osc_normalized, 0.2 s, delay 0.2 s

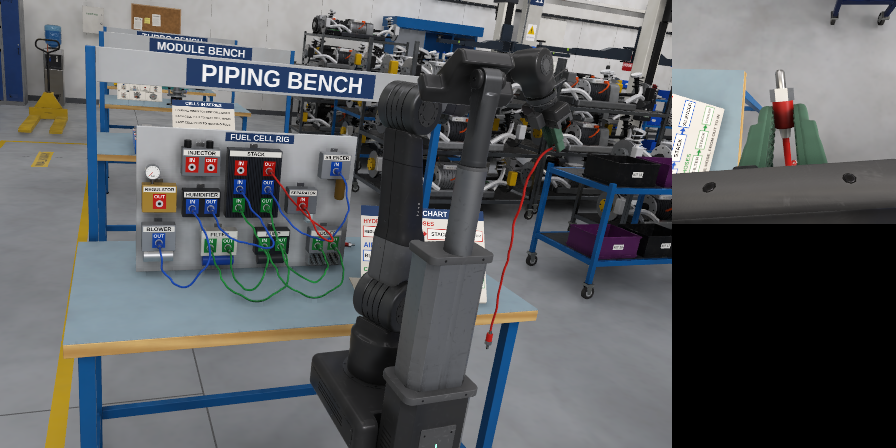R 137 -458 567, 5 -58 -82, -100 -9 0, 15. Base. Camera -1010 606 753, 88 -38 -30, -36 -93 11

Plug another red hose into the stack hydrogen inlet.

[0.003, 0.002, 0.000, 0.000, 0.000, 0.000, 0.99, 0.012, 0.032, -0.008]
